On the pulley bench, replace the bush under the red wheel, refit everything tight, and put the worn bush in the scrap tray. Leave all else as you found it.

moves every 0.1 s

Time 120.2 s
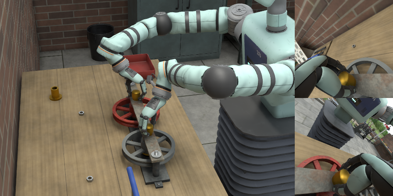C532 R485713592501600500587499451028t511518605i520559606m503558606e511668655 L497713539500600500563500578028t514482605i519441606m503442605e544644495

R502499500500545501500t500498500i500503500m500503500 L501499500500546499500t500502500i500496500m500496500e521519462
R502498501500551500500t501496500i499505500m500505500 L502498499500551500500t499504500m500496500
R501498501500553500500t502496500i498504500 L502498499500553500500i499498500
R501498500500553500500t502499500i498502500 L502499499500554500500t499501500
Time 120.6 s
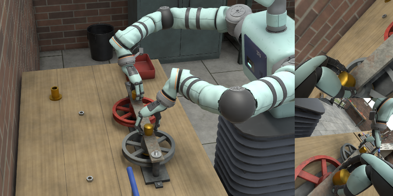C532 R485714592500600501532501405036t512515605i520563606m503563606e516668674 L497713539501600500599499516035t513485605i519437606m503438605e555651478

R501498500499553500500i498500500 L501499499500553500500
R501499500499552501500 L501499499501553500500
R501499500500551501500 L500499499501552500500
R501498500500551500500 L499498499501551500500t500499500
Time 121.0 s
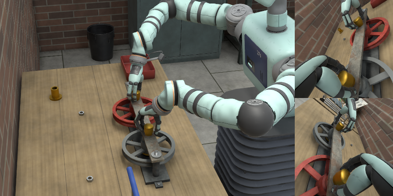C532 R485714592500600501455501411036t513515605i518563606m503564606e519660682 L497714539501600498580499440035t513485605i518437606m503437605e563655471

R501498500499552500500 L499498499501551500500
R500498500499553501500 L500498500501552500500
R500498500500554501500e486490467 L501499501501554500500
R500498500500553500500 L501499501501554500500
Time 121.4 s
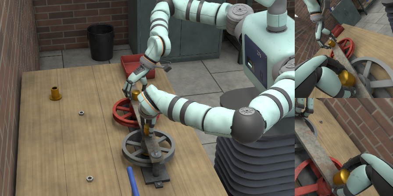C532 R485714592501600500405501469036t513515605i518563606m503564606e515656674 L497714538500600499514499401035t513484605i518437606m503437605e558663475

R501498500501553500500 L501498501500553500500
R501498500501553500500 L502497501500553500500
R501498500502553500500e495472445 L502498501499553500500
R501498501502542500500 L502498501499541501500e477501535
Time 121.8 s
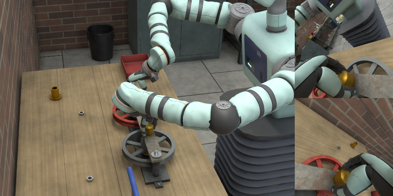C532 R485714592501600499411501546036t513515605i518563606m503564606e511647653 L497714538500600501439501421035t513484605i518437606m503437605e545666491

R501497501501521501500e501485476 L502498501499520501500
hold
hold
hold
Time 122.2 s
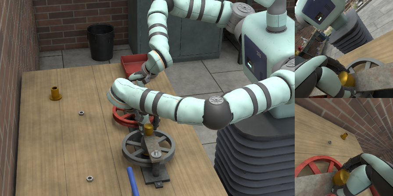C532 R485714592500600500421500562036t513515605i518563606m503564606e512643647 L497713538500600500426500433035t513484605i518437606m503437605e543666494

hold
hold
hold
hold
R501498501500499500500t500505500i500494500m500494500 L501498501500499500500t500495500i500506500m501504500
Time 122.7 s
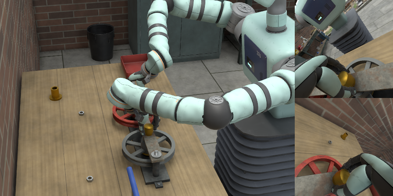C532 R485714592500600500421500561036t513515605i518563606m503564606e512643647 L497713539500600500426500433035t513484605i518437606m503437605e543666495

R501498501500498500500 L501498501500498500500
R501499500500496500500t500505500i500493500m500494500 L501498500500496500500t500495500i500506500m500504500
R501499500500493500500t500501499i500498499m500499499 L501499500500493500500t500498500i500501500m500504501
R501499500500484500500t501520494i499486495m501493497 L501499500500484500500t500491498i499508498m500502499
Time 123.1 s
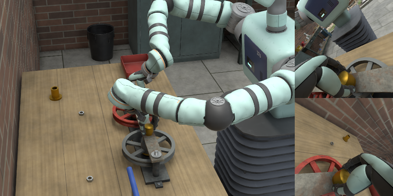C532 R485714592500600500416500554028t513518604i518559606m503558606e511644649 L497713539500600500433500426028t513481605i518440606m503441606e544666493

R501499500500475500500t504537483i499474489m501487494 L502499500500475500500t503472490i499521493m500509497
R502498500500463500500t506547472i499466483m501482492 L502499500500463500500t506457476i498532485m501515493
R502498500499452500500i497468484 L501499500500452500500t508453471i498535482m501517492
R501498501499448500500t509546472m501481492 L501498500500448500500t509453471i497535482m501517493
